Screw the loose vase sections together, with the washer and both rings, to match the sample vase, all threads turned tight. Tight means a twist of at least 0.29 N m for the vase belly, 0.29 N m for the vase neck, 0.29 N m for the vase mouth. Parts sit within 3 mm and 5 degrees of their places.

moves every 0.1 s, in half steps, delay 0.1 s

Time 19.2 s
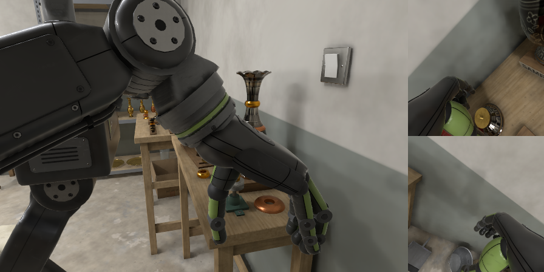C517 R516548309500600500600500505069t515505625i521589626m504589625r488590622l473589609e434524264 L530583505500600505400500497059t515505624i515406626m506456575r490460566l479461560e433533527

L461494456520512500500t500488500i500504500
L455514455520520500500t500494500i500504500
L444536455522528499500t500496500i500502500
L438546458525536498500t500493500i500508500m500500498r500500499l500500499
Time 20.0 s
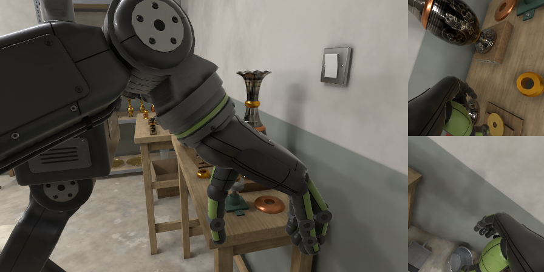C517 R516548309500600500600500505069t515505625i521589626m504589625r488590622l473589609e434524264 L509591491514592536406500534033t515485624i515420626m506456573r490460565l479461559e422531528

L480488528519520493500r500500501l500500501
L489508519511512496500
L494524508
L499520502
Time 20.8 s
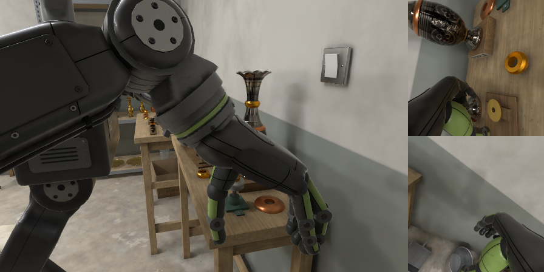C517 R516548309500600500600500505069t515505625i521589626m504589625r488590622l473589609e434524264 L506593496522587544411500545040t515491624i515416626m506456574r490460566l478461560e415527528

L501546503
L501550503
L502540501
L500522500
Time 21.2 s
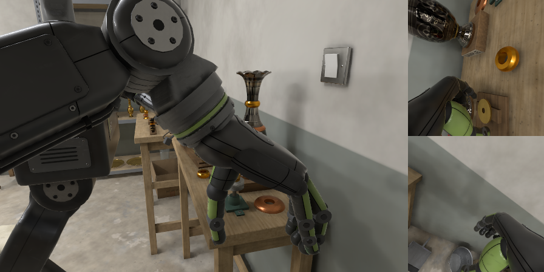C517 R516548309500600500600500505069t515505625i521589626m504589625r488590622l473589609e434525264 L506601496523586545411500545040t515491624i515416626m506456574r490460566l478461560e416530528

hold
hold
hold
L500502500
L500506500
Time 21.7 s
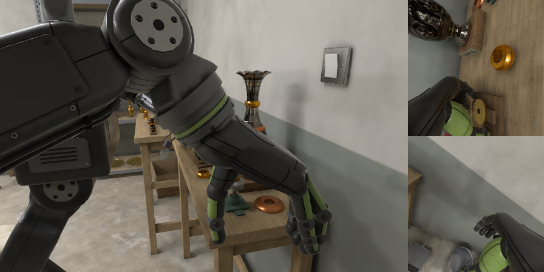C517 R516548309500600500600500505069t515505625i521589626m504589625r488590622l473589609e434524264 L506603496523586545411500545040t515491624i515416626m506456574r490460566l478461560e417532528

L500510500
L500498500i500499500
hold
hold
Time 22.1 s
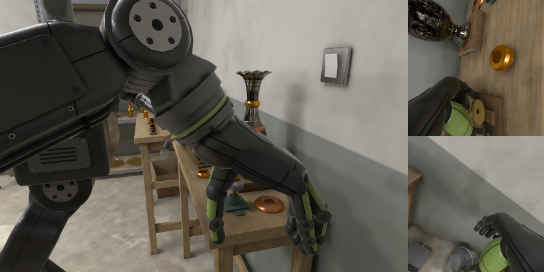C517 R516548309500600500600500505069t515505625i521589626m504589625r488590622l473589609e434524264 L506603496523586545411500545040t515491624i515416625m506456574r490460566l478461560e417532528

hold
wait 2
Lt500490500i500509500
Lt500488500i500511500
Lt500489500i500512500
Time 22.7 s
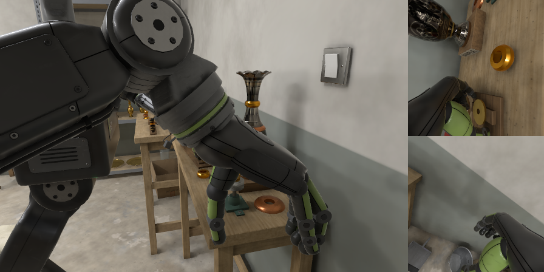C517 R516548309500600500600500505069t515505625i521589626m504589625r488590622l473589609e434524264 L506603496523586545411500545038t515490624i515417626m506456574r490460566l478461560e417532528

Lt500490500i500506500
Lt500500499
Lt500496499i501508498m500500498r500500498l501500499
Lt501492498i502513497m500500497r500500497l501500497
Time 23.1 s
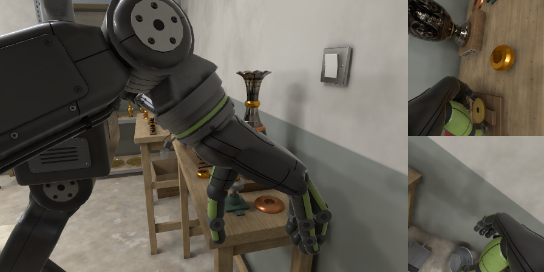C517 R516548309500600500600500505069t515505625i521589626m504589625r488590622l473589609e434524264 L506603496523586545411500545027t515482625i514424626m506456574r490460566l478461560e417532528

Lt501490499m500500497
Lt501487498m500500497r500500497
Lm500500497r500500497l501500498
Li501510499m500500497l501499498
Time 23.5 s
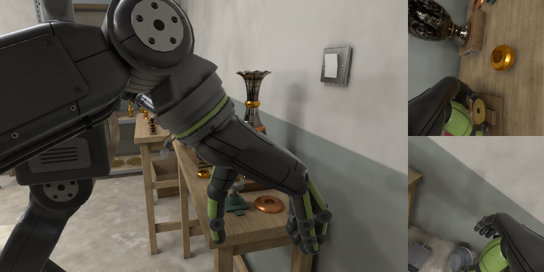C517 R516548309500600500600500505069t515505625i521589626m504589625r488590622l473589609e434524264 L506603496523586545411500545027t515483624i515427625m506456570r490460563l479461557e417532528

Lm500500497r500500497l501499498
Lm500500497r500500497l500500498
hold
Li501511498m500500497r500499497l500500498
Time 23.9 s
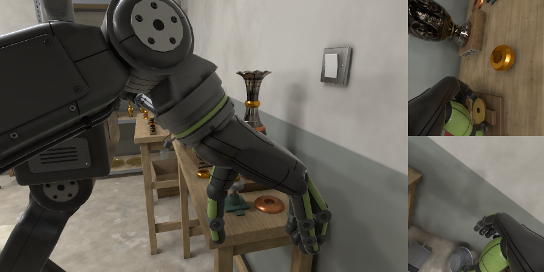C517 R516548309500600500600500505069t515505625i521589626m504589625r488590622l473589609e434524264 L506603496523586545411500545026t515483624i515426626m506456566r490460559l479460554e417532528

L502502501
hold
Lt501489499m500499498r499499499l500499499
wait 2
L499492502r500498499l500499499
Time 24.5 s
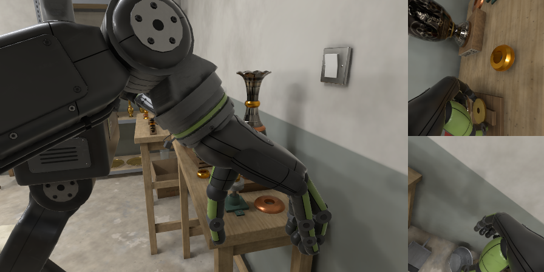C517 R516548309500600500600500505069t515505625i521589626m504589625r488590622l473589609e434524264 L506603496523586545411500545027t515483624i515427625m506455563r490459557l478459552e417532528

L502482501
L507464499
L516452494500498500500
L542446490500494500500
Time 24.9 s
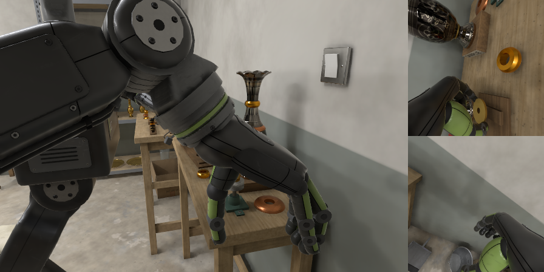C517 R516548309500600500600500505069t515505625i521589626m504589625r488590622l473589609e434525264 L507598496523586545411500545027t515483624i515427625m506455563r490457556l478458551e417531528

L569446490500490500500
L582452513499492502500
L583458540
L570470558500504500500
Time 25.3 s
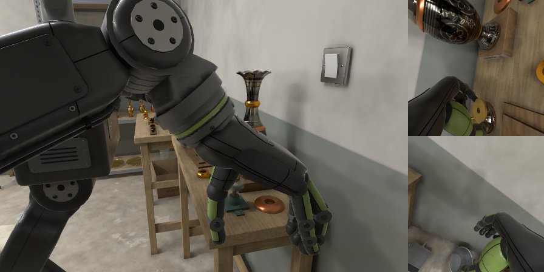C517 R516548309500600500600500505069t515505625i521589626m504589625r488590622l473589609e434524264 L522588497520587546409500540027t515483624i515427625m506455563r490457556l478458551e426534527

L555484558501510498500
L531502543501508498500
L513516519500506500500
L502514505
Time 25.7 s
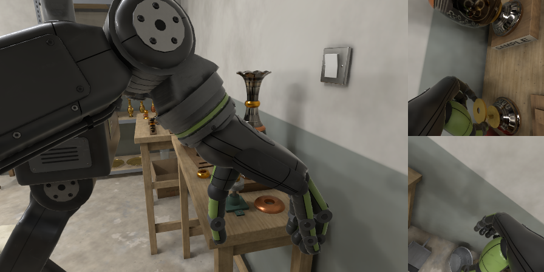C517 R516548309500600500600500505069t515505625i521589626m504589625r488590622l473589609e434524264 L532586507522587545411499545027t515483624i515427625m506455563r490457556l478458551e431534527

L499504502501500498500
hold
hold
hold
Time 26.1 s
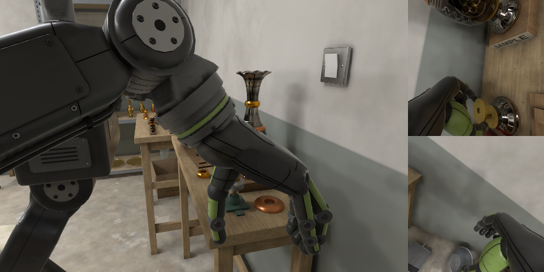C517 R516548309500600500600500505069t515505625i521589626m504589625r488590622l473589609e434524264 L532587507523586545411500546027t515483624i515427625m506455563r490457556l478458551e431534527

hold
hold
L498498499
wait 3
L498502514
L498506528
L498514523
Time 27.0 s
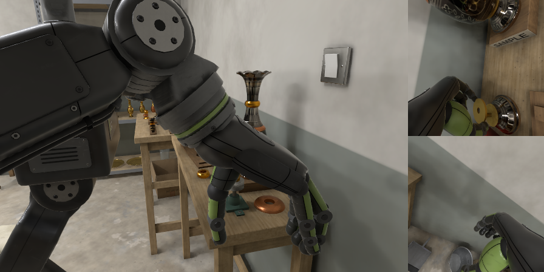C517 R516548309500600500600500505069t515505625i521589626m504589625r488590622l473589609e434524264 L532588509523586545411500545027t515483624i515427625m506455563r490457556l478458551e431534527

L499518511t501488498
L498512504
hold
hold
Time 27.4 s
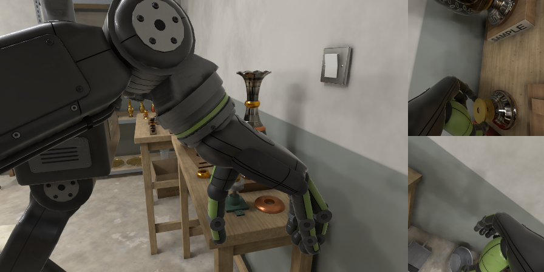C517 R516548309500600500600500505069t515505625i521589626m504589625r488590622l473589609e434524264 L532591512523587545411500546027t516483624i515426625m506455563r490457556l478458551e430535527

hold
L498500499
hold
L499502497
L499506497
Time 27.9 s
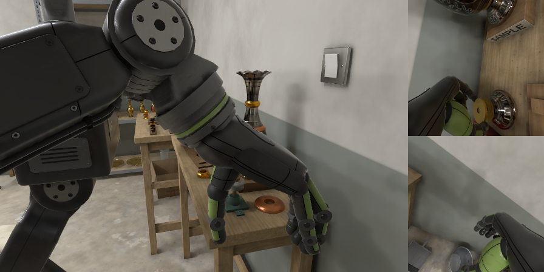C517 R516548309500600500600500505069t515505625i521589626m504589625r488590622l473589609e434524264 L532591512523586545411500546027t516483624i515426625m506455563r490457556l478458551e430535527

L498510499
L499510502
L500508500
L500508500
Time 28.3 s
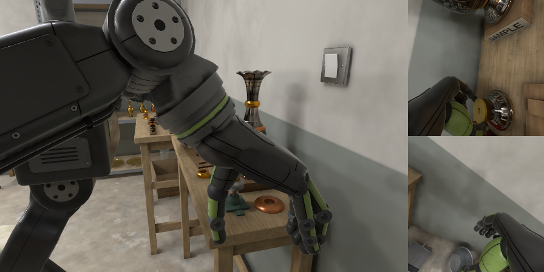C517 R516548309500600500600500505069t515505625i521589626m504589625r488590622l473589609e434524264 L532593512523587545411500545027t516483624i515426625m506455563r490457556l478458551e430535527

L498510499
L498510499
L498506499
hold
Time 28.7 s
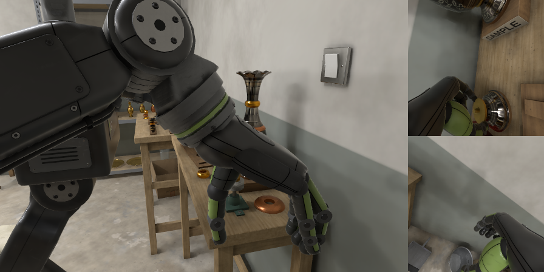C517 R516548309500600500600500505069t515505625i521589626m504589625r488590622l473589609e434524264 L532596511523586545411500546027t516483624i515426625m506455563r490457556l478458551e430536526

hold
L499498502t501494499i501506499
L499496502t501500500i500501500
L499494502t500502500i500498500
L500490500t500504500i500496500
L500480500t499510500i500489500m500501503r500501502l500501501
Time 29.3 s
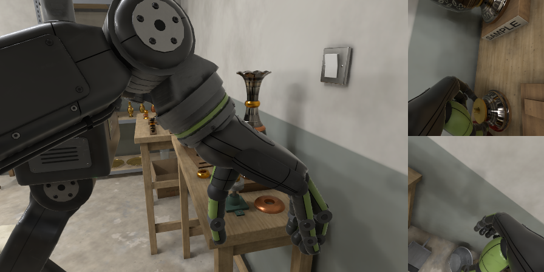C517 R516548309500600500600500505069t515505625i521589626m504589625r488590622l473589609e434524264 L532595512523587545411500546029t516484624i515425625m506455563r490457556l478458551e430536526

L500470500t499510500i500488500m500501507r500503503l501503503
L498462499t499506500i500492500m500502508r500501505l500501504
L498460499m500501507r500501503l500501503
L500472500m500500505r500500502l500499504
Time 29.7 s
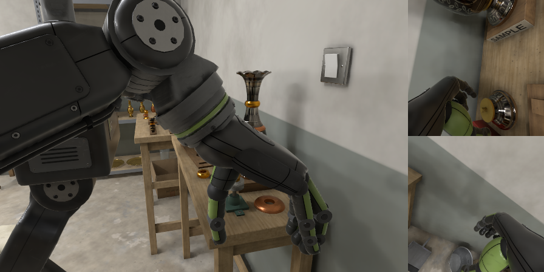C517 R516548309500600500600500505069t515505625i521589626m504589625r488590622l473589609e434524264 L532590512523586545411500545043t515493624i515413626m506457569r490459559l478460553e430534527

Lr500499504l501501504
Lm500499502r500500504l501501504
hold
Ll500500501
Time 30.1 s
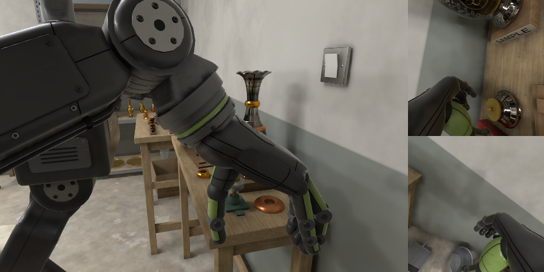C517 R516548309500600500600500505069t515505625i521589626m504589625r488590622l473589609e434524264 L532587512523586545411500546043t515493624i515413626m506457573r490459563l479461558e429533527

Lt500502500i501497500m500500504r500501501
Lt500507501i503491501m499495523
Lt500514500i506488500m499472544r500501501
Lt500516499i506488500m500448545r500500501
